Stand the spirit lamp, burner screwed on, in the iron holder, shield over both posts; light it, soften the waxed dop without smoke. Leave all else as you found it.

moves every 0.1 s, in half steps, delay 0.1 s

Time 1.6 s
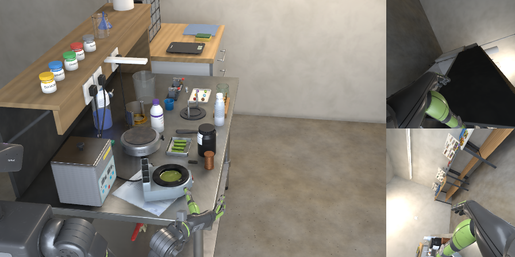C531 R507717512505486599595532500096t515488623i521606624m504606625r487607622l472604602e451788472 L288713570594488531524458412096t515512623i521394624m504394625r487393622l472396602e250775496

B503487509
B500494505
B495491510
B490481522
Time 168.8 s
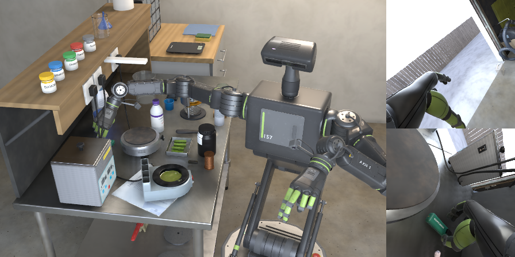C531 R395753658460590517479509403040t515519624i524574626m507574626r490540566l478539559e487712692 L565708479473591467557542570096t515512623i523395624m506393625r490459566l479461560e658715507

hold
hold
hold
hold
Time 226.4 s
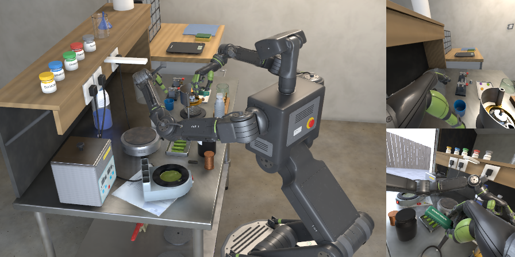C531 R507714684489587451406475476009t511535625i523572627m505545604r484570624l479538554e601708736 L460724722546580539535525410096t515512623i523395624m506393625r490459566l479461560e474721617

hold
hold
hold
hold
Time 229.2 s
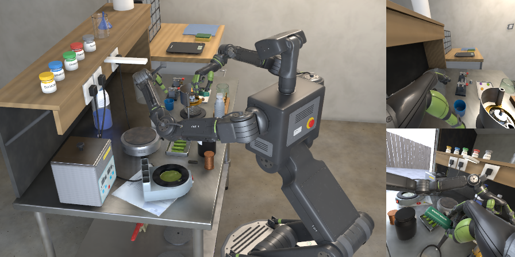C531 R507715685489587452406475476009t511535625i523572627m505546605r484570624l479538554e601708736 L460724722546580539535525410096t515512623i523395624m506393625r490459566l479461560e474721617

R502520524
R502520524
R502520524
R501516522e508506501
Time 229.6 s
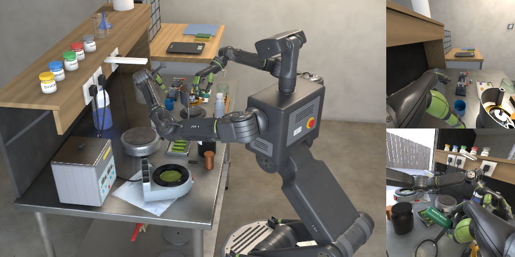C531 R508721691489587451406474476009t511535625i523572627m505546605r484570624l479538554e604713736 L460724722546580539535525410096t515512623i523395624m506393625r490459566l479461560e474721617

R500512519e504498501
R499508516e500502500
R497506514
L501496498
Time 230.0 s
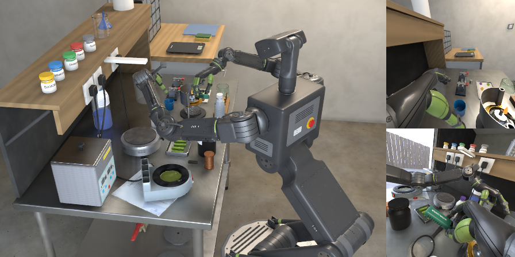C531 R507723695489587451406474476009t511535625i523572627m505546605r484570624l479538554e605713736 L460725722546580539535525410096t515512623i523395624m506393625r490459566l479461560e474721617

R500498500
hold
hold
hold
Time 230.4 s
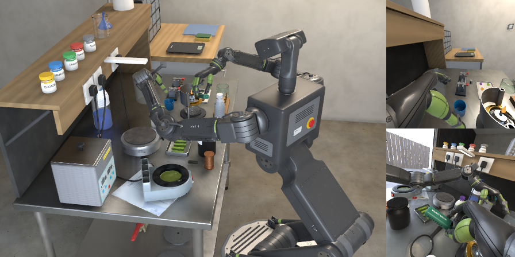C531 R507723696489587451406474476009t511535625i523572627m505546605r484570624l479538554e605713736 L459724722546580539535525410096t515512623i523395624m506393625r490459566l479461560e474721617

hold
hold
hold
hold
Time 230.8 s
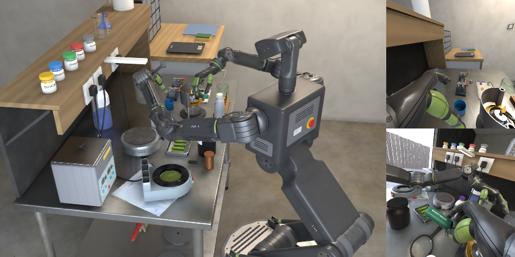C531 R507723696489587451406474476009t511535625i523572627m505546605r484570624l479538554e605713736 L459724722546580539535525410096t515512623i523395624m506393625r490459566l479461560e474721617

hold
hold
hold
hold
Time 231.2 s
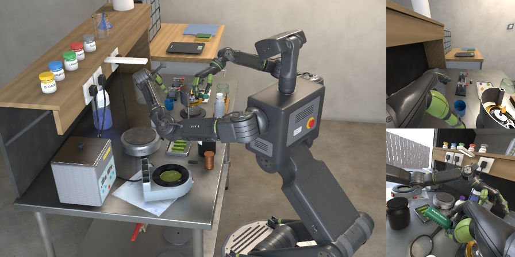C531 R507723696489587451406474476009t511535625i523572627m505546605r484570624l479538554e605713736 L459724722546580539535525410096t515512623i523395624m506393625r490459566l479461560e474721617

hold
hold
hold
hold
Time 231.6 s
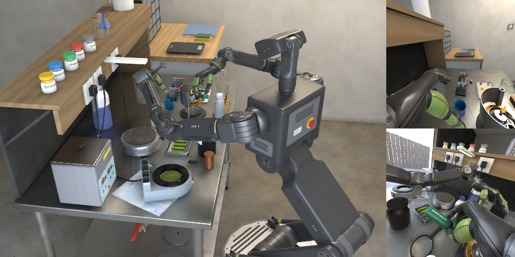C531 R507723696489587451406474476009t511535625i523572627m505546605r484570624l479538554e605713736 L459724722546580539535525410096t515512623i523395624m506393625r490459566l479461560e474721617

hold
hold
hold
hold
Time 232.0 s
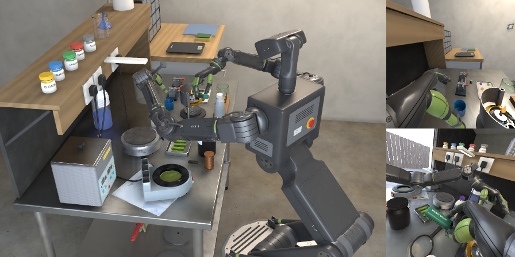C531 R507723696489587451406474476009t511535625i523572627m505546605r484570624l479538554e605713736 L459724722546580539535525410096t515512623i523395624m506393625r490459566l479461560e474721617

hold
hold
hold
hold
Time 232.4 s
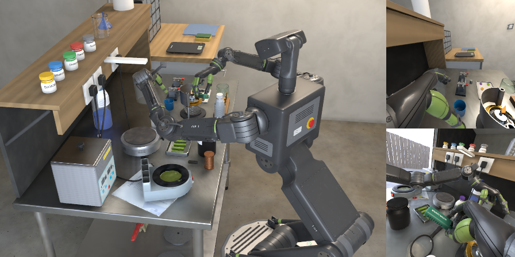C531 R507723696489587451406474476009t511535625i523572627m505546605r484570624l479538554e605713736 L459724722546580539535525410096t515512623i523395624m506393625r490459566l479461560e474721617

hold
hold
hold
hold
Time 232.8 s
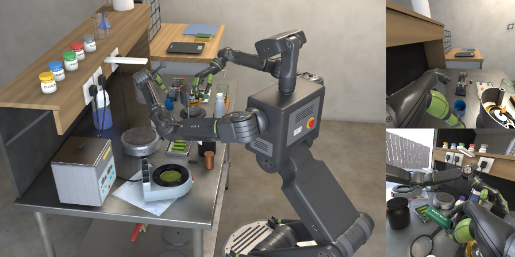C531 R507723696489587451406474476009t511535625i523572627m505546605r484570624l479538554e605713736 L459724722546580539535525410096t515512623i523395624m506393625r490459566l479461560e474721617

hold
hold
hold
hold
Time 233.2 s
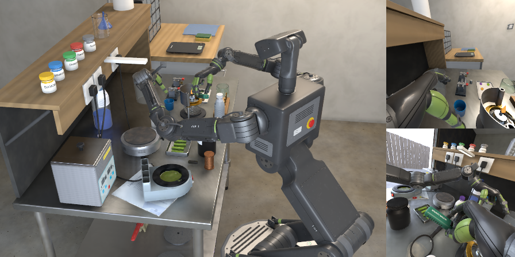C531 R507723696489587451406474476009t511535625i523572627m505546605r484570624l479538554e605713736 L459724722546580539535525410096t515512623i523395624m506393625r490459566l479461560e474721617

hold
hold
hold
hold
